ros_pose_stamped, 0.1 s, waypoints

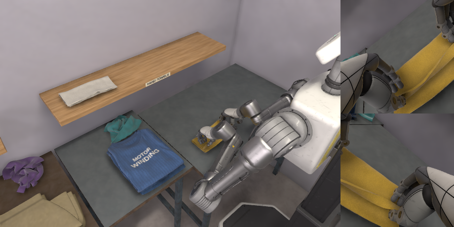R 495 -89 42, 4 1 -100, 99 10 4, 16, tips 16 34 134, 25 66 135, 7 66 135, -11 67 131. L 477 89 42, 4 -1 -100, -100 4 -4, 15, tips 16 -34 134, 24 -66 135, 6 -66 135, -11 -66 132. Base. Camera -147 858 1139, 57 -47 -67, -63 -77 0
right_pose: {position: {x: 0.4955, y: -0.0892, z: 0.0424}, orientation: {x: 0.669, y: 0.743, z: 0.016, w: 0.013}}
right_gripper: {position: 0.0159}
right_thumb: {thumb_x: 0.0158, thumb_y: 0.0340, thumb_z: 0.1340}
right_index: {index_x: 0.0248, index_y: 0.0660, index_z: 0.1352}
right_middle: {middle_x: 0.0068, middle_y: 0.0660, middle_z: 0.1352}
right_ring: {ring_x: -0.0111, ring_y: 0.0666, ring_z: 0.1313}
left_pose: {position: {x: 0.4766, y: 0.0887, z: 0.0416}, orientation: {x: -0.691, y: 0.722, z: -0.015, w: 0.010}}
left_gripper: {position: 0.0154}
left_thumb: {thumb_x: 0.0159, thumb_y: -0.0344, thumb_z: 0.1340}
left_index: {index_x: 0.0245, index_y: -0.0660, index_z: 0.1351}
left_middle: {middle_x: 0.0064, middle_y: -0.0660, middle_z: 0.1351}
left_ring: {ring_x: -0.0112, ring_y: -0.0663, ring_z: 0.1316}
base: {forward: 0.0000, left: 0.0000, turn_left: 0.000}

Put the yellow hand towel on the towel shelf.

right_pose: {position: {x: 0.4937, y: -0.0890, z: 0.0428}, orientation: {x: 0.670, y: 0.742, z: -0.006, w: -0.011}}
right_gripper: {position: 0.0188}
right_thumb: {thumb_x: 0.0154, thumb_y: 0.0324, thumb_z: 0.1343}
right_index: {index_x: 0.0248, index_y: 0.0684, index_z: 0.1353}
right_middle: {middle_x: 0.0068, middle_y: 0.0685, middle_z: 0.1353}
right_ring: {ring_x: -0.0111, ring_y: 0.0689, ring_z: 0.1312}
left_pose: {position: {x: 0.4753, y: 0.0885, z: 0.0426}, orientation: {x: -0.692, y: 0.722, z: 0.009, w: -0.010}}
left_gripper: {position: 0.0182}
left_thumb: {thumb_x: 0.0154, thumb_y: -0.0329, thumb_z: 0.1343}
left_index: {index_x: 0.0244, index_y: -0.0682, index_z: 0.1352}
left_middle: {middle_x: 0.0064, middle_y: -0.0686, middle_z: 0.1351}
left_ring: {ring_x: -0.0112, ring_y: -0.0688, ring_z: 0.1316}
base: {forward: 0.0000, left: -0.0005, turn_left: 0.000}
